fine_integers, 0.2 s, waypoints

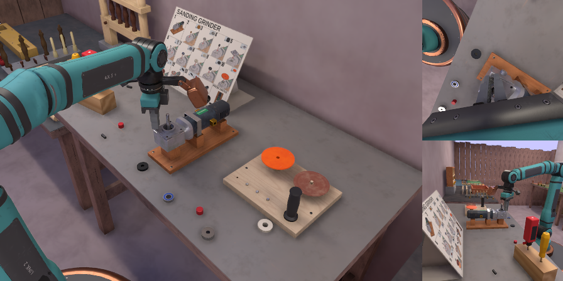R 361 390 138, 0 0 -100, 24 97 0, 8. Base. Camera 341 -538 810, 16 76 -63, 98 -20 0
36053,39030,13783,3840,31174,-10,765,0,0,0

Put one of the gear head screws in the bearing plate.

36025,39011,13178,3838,31166,2,0,-13,0,-1
